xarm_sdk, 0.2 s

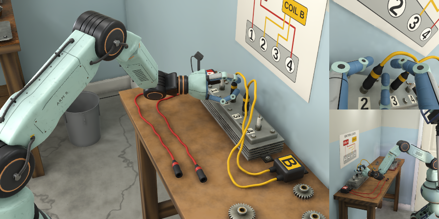R 678 183 136, 92 -40 -2, -40 -92 2, 34, tips 0 -32 146, 19 12 144, -16 13 144. Base. Camera 31 -821 859, 31 76 -57, 92 -39 -3
arm.set_servo_cartesian([677.9, 183.4, 136.1, 122.1, -88.4, 34.2])
arm.set_gripper_position(206)
arm.move_thumb(0.0, -32.2, 146.0)
arm.move_index(19.2, 11.8, 144.2)
arm.move_middle(-16.3, 12.9, 143.6)
base.move(0.0, 0.0, 0.0)

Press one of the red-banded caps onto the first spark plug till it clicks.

arm.set_servo_cartesian([676.7, 183.3, 135.8, 130.9, -88.4, 25.5])
arm.set_gripper_position(260)
arm.move_thumb(0.0, -31.1, 146.9)
arm.move_index(25.7, 14.5, 146.3)
arm.move_middle(-24.8, 15.1, 146.1)
base.move(-0.1, 0.0, 0.0)
